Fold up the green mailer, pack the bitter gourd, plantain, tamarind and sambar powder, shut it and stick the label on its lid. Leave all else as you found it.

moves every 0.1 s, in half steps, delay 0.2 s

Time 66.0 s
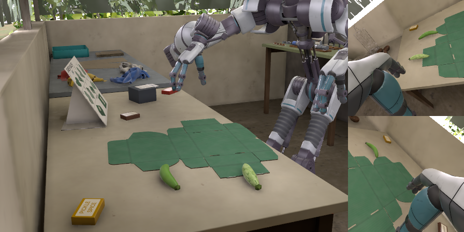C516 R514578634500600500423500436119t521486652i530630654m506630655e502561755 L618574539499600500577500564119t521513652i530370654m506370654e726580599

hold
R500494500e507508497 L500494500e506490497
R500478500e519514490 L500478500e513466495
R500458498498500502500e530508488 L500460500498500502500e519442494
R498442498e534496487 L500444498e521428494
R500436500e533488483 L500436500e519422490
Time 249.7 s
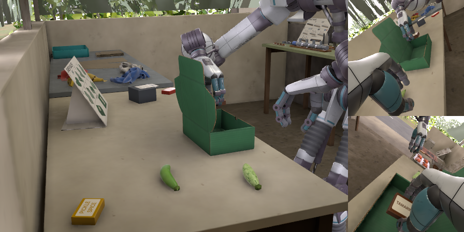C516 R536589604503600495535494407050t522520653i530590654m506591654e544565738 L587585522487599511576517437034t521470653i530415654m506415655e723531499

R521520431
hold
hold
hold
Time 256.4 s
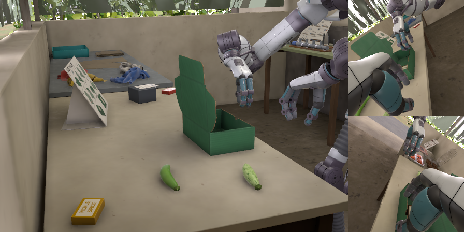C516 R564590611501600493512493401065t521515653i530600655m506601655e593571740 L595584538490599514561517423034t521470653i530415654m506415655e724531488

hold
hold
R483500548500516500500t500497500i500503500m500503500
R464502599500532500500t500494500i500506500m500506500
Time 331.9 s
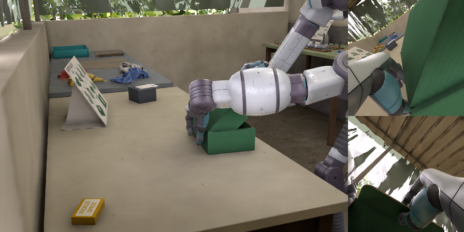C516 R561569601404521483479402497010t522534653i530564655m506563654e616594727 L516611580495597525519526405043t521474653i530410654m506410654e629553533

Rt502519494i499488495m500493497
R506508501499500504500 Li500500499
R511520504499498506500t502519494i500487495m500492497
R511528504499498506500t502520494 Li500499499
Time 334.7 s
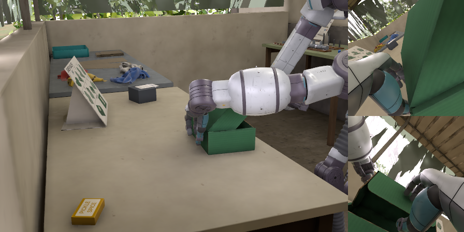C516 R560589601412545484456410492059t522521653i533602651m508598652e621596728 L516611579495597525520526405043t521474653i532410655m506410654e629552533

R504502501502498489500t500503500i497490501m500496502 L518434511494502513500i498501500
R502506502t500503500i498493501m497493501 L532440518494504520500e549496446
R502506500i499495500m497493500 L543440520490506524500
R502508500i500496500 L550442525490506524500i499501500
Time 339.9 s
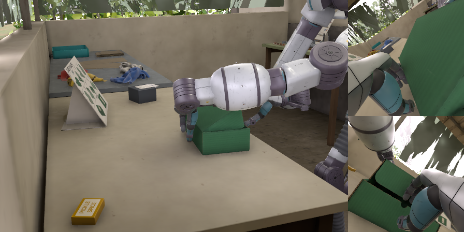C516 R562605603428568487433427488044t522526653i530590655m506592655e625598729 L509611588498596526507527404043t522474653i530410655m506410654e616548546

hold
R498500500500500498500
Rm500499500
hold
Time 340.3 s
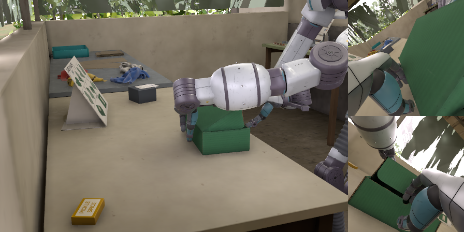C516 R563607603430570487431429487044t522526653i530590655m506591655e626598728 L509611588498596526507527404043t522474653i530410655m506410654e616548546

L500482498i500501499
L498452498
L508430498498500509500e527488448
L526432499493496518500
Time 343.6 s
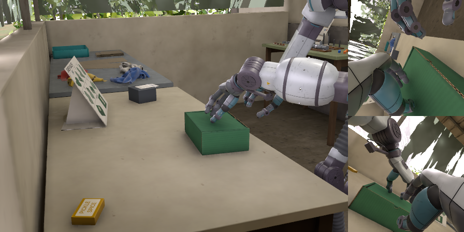C516 R577595607430570487431429487044t522526653i530590655m506592655e630599731 L533597594442581509505515401042t522472653i530409655m506410654e662559512

R482482532503482493500 L515470485506498491500t507500501
R485480529503480493500 L522452475512492477500t506501501
R490478531501480494500 L521448470516488464500t498501500
R490482531501482494500e470446567 L515462471520486453500t495502500e479464488
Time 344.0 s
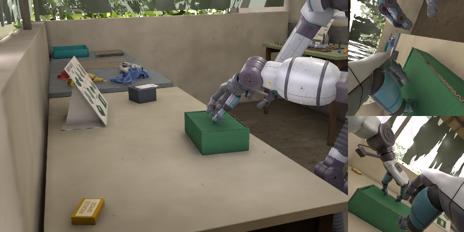C516 R576589613434573481430432479043t522526653i530590655m506590654e626594742 L535596593444582510505515401042t526472653i530410655m506410654e663559511

R486484531501482494500e468444567 L509474472521484451500
R486486523501486496500 L509478472519484452500t497501500
L511482471519484452500
L508480476515488462500
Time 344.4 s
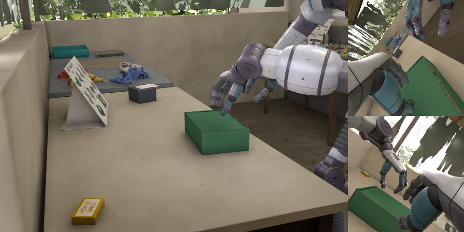C516 R574585619440576474431435469043t522526653i530590655m506590654e619583755 L540587587468593516521524405043t523474653i530410655m506410654e661552508

hold
R500502500
hold
L500500502
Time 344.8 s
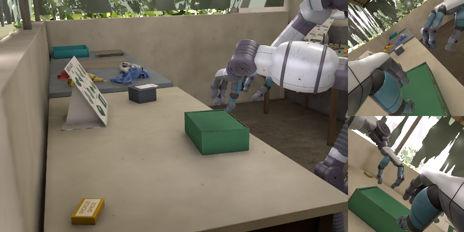C516 R573584620442576472431436467043t522526653i530590655m506590654e618581758 L542584583490597524535526410043t522474653i530410655m506410654e658549507

hold
L502500500
L502500500
L502500502
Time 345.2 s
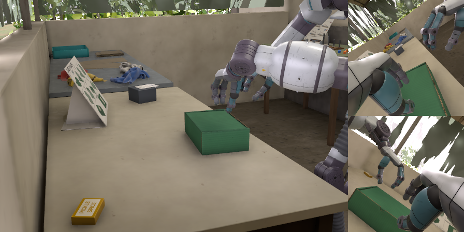C516 R573584620442576472431436467043t522526653i530590655m506590654e618581759 L542584584490597524534526410043t522474653i530410655m506410654e658549507

hold
hold
hold
R476494545502498498500t500502500i500498500m500498500 L535502469498494498500
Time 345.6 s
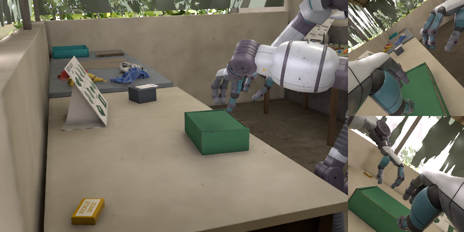C516 R573584620442576472431436467043t522526653i530590655m506590654e618581759 L543584584490597524534526410043t522474653i530410655m506410654e658549507

R450486589503498495500t500501500i500499500m500499500e487410602 L570502438498488498500e586480449
R437480616503498493500t500506499i500496499m500498499e488376629 L591500422498486498500
R438480614503498493500t500501500i500499500m500499500e497370621 L592498425498486498500
R438484614503498495500m500500501e505366613 L590504426497486496500
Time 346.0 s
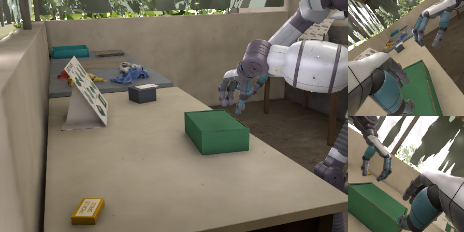C516 R567583632444578472430437465041t522527653i530589655m506589654e617573768 L551584575490597522540525411043t522474653i530410655m506410654e666548502

R436484612503498495500t500507499i500495500m500498500 L587502422495486497500
R434484612503498493500t499500500i500499500m500499500 L587504424497486496500
R436482612503498493500t500502500i500499500m500498500 L587500424497486496500
R436482612503498495500t500508499i500495499m500496499 L587502424497486496500
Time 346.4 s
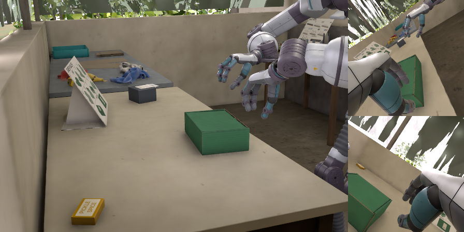C516 R554580655448581473428441463034t522532653i530585654m506587654e618545792 L570584560489598519549522415043t522474653i530410655m506410654e689540492

R436484612503498495500t500499500i500500501m501500500 L585502425495486497500
R436488612503498495500t500505499i500496499m500498499 L585502425495486497500e600418479
R434492610503498495500t500495501i500503501m500501501 L580502430497488496500e590412483
R434494610503498493500i500502500 L553502455500492498500e553442492
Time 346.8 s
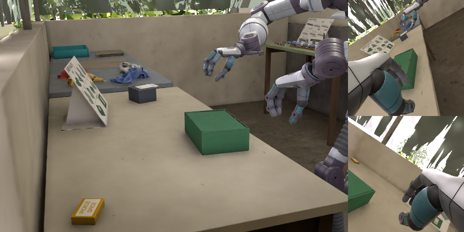C516 R541576678452583474427445460029t522535652i530583655m506585654e624516806 L588585544488598515558519421043t522474653i530410655m506410654e712529486

R434496612503498493500 L519502484e520482498
R432496613503498495500 L500500500500500498500
R430498611503498495500
R432498611503498495500
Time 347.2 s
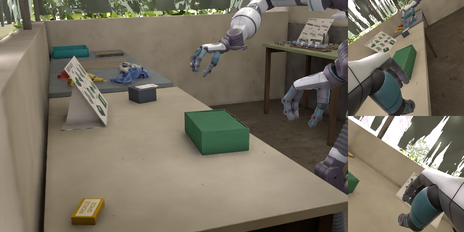C516 R528575702455586474425449458033t522531653i530585655m506586655e629494811 L597585536488598514562518424043t522474653i530410655m506410654e724516484

R435498610503500493500 L500500500
R443500598503500495500
R449502587504500497500
R459504573504498497500
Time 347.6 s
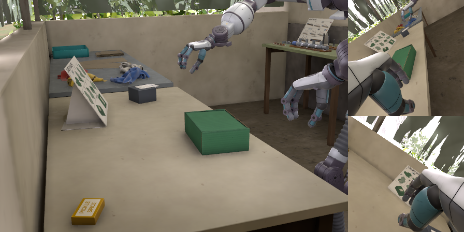C516 R514575724459588475424453456034t522531653i530585655m506586655e632485812 L597585536489598514562517424043t522474653i530410655m506410654e724517484

R473504550
R485502527
R493502516
R493502518
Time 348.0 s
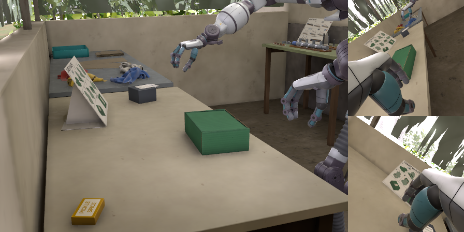C516 R507576737461589476424455454034t522531653i530585655m506586655e634487813 L596585536489598514562517424043t522474653i530410655m506410654e724517484

R493502516500500498500
R491502516
R491502518
R491502518
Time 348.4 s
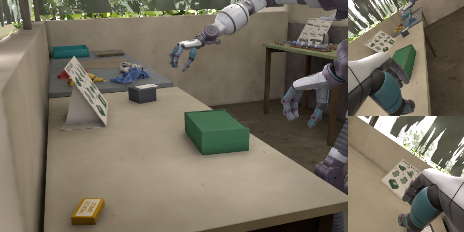C516 R505576740462589477423455454034t522531653i530585655m506586655e635490814 L597585536489598514562517424043t522474653i530410655m506410654e724517484

R493500516
R492502514502498500500
R491502516
R491504516
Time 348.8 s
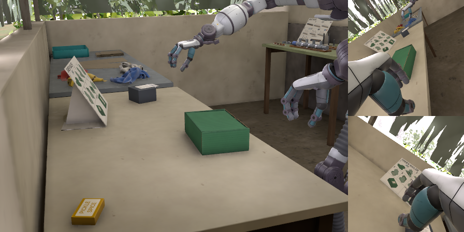C516 R504576743462590477423456454034t522531653i530585655m506586655e636492814 L597585536489598514562517424043t522474653i530410655m506410654e724517484

R491502516
R491500516
R482502532500500498500
R462504566501500496500
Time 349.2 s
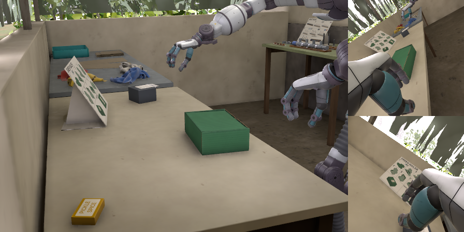C516 R502576747463590477423456453034t522531653i530585655m506586655e636493814 L597585536489598514562517424043t522474653i530410655m506410654e724517484

R445508596503498495500
R437508610503498495500
R436510612503498495500
R434508612505498495500
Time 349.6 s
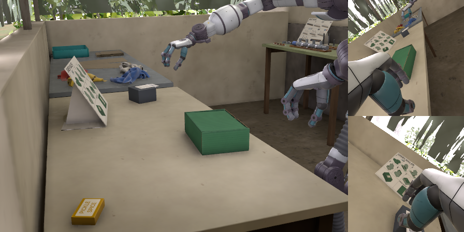C516 R494577761465591478423459452034t522531653i530585655m506586655e633495813 L597585536489598514562517423043t522474653i530410655m506410654e724517484

R445508594505498495500
R469504553
R491502516
hold
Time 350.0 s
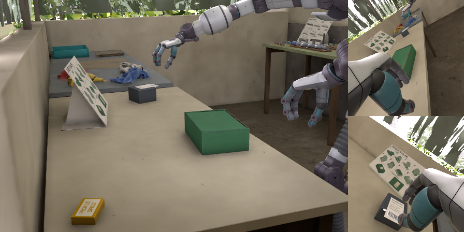C516 R482579782469593479422463450034t522531653i530585655m506586655e622497808 L596585536489598513562517423043t522474653i530410655m506410654e724517484

hold
hold
hold
R498502500 L498500500
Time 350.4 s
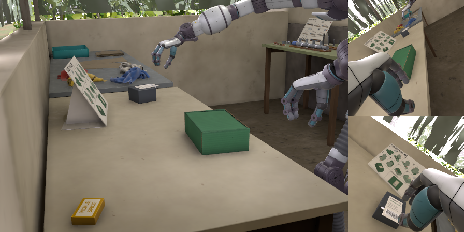C516 R482579783469593480422463450034t522531653i530585655m506586655e621498808 L597585536489598514562517423043t522474653i530410655m506410654e724517484

L498500500
hold
hold
R502514502494500509500
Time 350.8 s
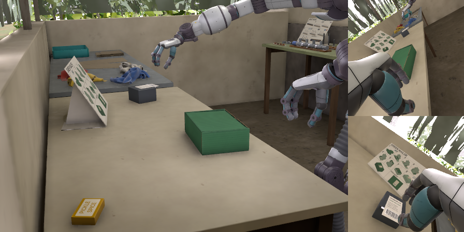C516 R481579783469593480422463450034t522531653i530585655m506586655e621498808 L596585536489598514562517423043t522474653i530410655m506410654e724517484

R503526504487500519500
R505534505484500523500
R503532506483500526500
R503536506481500528500
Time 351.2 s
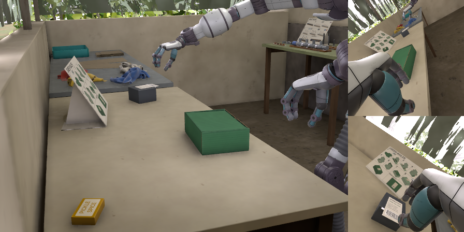C516 R482582783461589475425454452034t522531653i530585655m506586655e622499808 L596585536489598514562517424043t522474653i530410655m506410654e724517484

R501538506480500532500
R501546506478500535500
R499560506473502540500
R494574503475502537500e456604451
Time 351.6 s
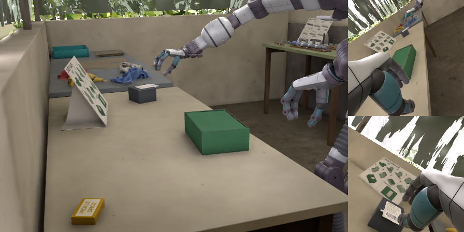C516 R482588783445575463437434459034t522531653i530585655m506586655e619504806 L596585536489598514562517424043t522474653i530410655m506410654e724517484

R489588498484502525500e459612445
R479580488494502513500
R465550476
R458520471
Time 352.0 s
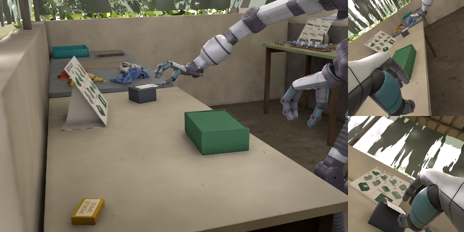C516 R480603783431556454453417470034t522531653i530585655m506586655e611522798 L596585536489598513562517423043t522474653i530410655m506410654e724517484

R463504475500500500500
R472502481
R475500484
R479500488t500503500i500497500m500496500
